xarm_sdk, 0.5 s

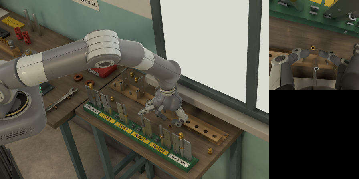R 626 23 35, -4 5 -100, -65 75 7, 27, tips 0 -26 158, 30 124 157, 0 24 160, -30 125 157. Camera 301 -1243 1365, 12 75 -65, 95 -28 -14
arm.set_servo_cartesian([625.7, 23.1, 35.0, 176.2, -0.1, -139.0])
arm.set_gripper_position(148)
arm.move_thumb(0.0, -26.2, 157.9)
arm.move_index(30.3, 124.2, 157.0)
arm.move_middle(0.0, 23.7, 159.8)
arm.move_ring(-30.3, 124.7, 156.8)

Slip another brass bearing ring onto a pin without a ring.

arm.set_servo_cartesian([625.0, 23.3, 11.3, 176.5, 0.2, -139.1])
arm.set_gripper_position(119)
arm.move_thumb(0.0, -22.2, 157.9)
arm.move_index(30.3, 124.0, 157.4)
arm.move_middle(0.0, 19.7, 159.8)
arm.move_ring(-30.3, 124.3, 157.3)
